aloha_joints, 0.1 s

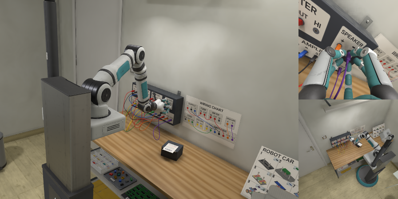R joints -17 59 101 19 -59 102, 781 143 1031, 97 0 -22, -7 -95 -31, 29, tips 0 -22 147, 21 -7 146, 13 18 147, -13 19 146, -21 -7 147. Torso joints 843. Base. Camera -544 -927 1688, 68 65 -34, 71 -70 9
[-0.290, 1.034, 1.769, 0.334, -1.025, 1.780, 0.18, 0.000, -0.022, 0.147, 0.021, -0.007, 0.146, 0.013, 0.018, 0.147, -0.013, 0.019, 0.146, -0.021, -0.007, 0.147, 0.843, 0.000, 0.000, 0.000]

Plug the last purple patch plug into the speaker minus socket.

[-0.293, 1.064, 1.758, 0.330, -1.093, 1.782, 0.18, 0.000, -0.023, 0.146, 0.021, -0.007, 0.146, 0.013, 0.019, 0.147, -0.012, 0.019, 0.146, -0.021, -0.008, 0.147, 0.843, 0.000, 0.000, 0.000]
